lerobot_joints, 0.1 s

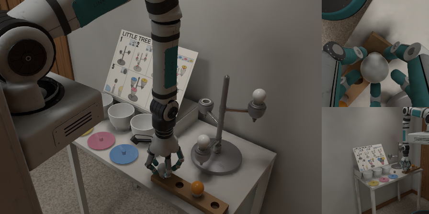R joints 15 66 114 -1 0 8, 424 -96 67, 0 0 -100, 92 -38 0, 52, tips 0 -34 147, 32 -10 147, 20 27 147, -20 28 147, -32 -10 147. Torso joints 870. Base. Camera -235 -526 845, 69 46 -55, 56 -83 0
{"j1.pos": 14.9, "j2.pos": 66.3, "j3.pos": 114.0, "j4.pos": -0.7, "j5.pos": -0.4, "j6.pos": 8.5, "grip.pos": 33, "thumb_x.pos": 0.0, "thumb_y.pos": -33.7, "thumb_z.pos": 146.8, "index_x.pos": 32.1, "index_y.pos": -10.2, "index_z.pos": 146.9, "middle_x.pos": 20.0, "middle_y.pos": 27.4, "middle_z.pos": 146.6, "ring_x.pos": -19.8, "ring_y.pos": 27.6, "ring_z.pos": 146.8, "little_x.pos": -32.0, "little_y.pos": -10.3, "little_z.pos": 146.6, "t1.pos": 870.4, "forward.pos": 0.0, "left.pos": 0.0, "turn_left.pos": 0.0}

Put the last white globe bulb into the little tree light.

{"j1.pos": 14.9, "j2.pos": 66.4, "j3.pos": 114.1, "j4.pos": -0.4, "j5.pos": -0.6, "j6.pos": 8.2, "grip.pos": 26, "thumb_x.pos": 0.0, "thumb_y.pos": -28.3, "thumb_z.pos": 146.9, "index_x.pos": 27.1, "index_y.pos": -8.2, "index_z.pos": 146.9, "middle_x.pos": 17.2, "middle_y.pos": 23.7, "middle_z.pos": 146.6, "ring_x.pos": -17.0, "ring_y.pos": 22.9, "ring_z.pos": 146.8, "little_x.pos": -27.3, "little_y.pos": -9.4, "little_z.pos": 146.6, "t1.pos": 870.4, "forward.pos": 0.0, "left.pos": 0.0, "turn_left.pos": 0.0}
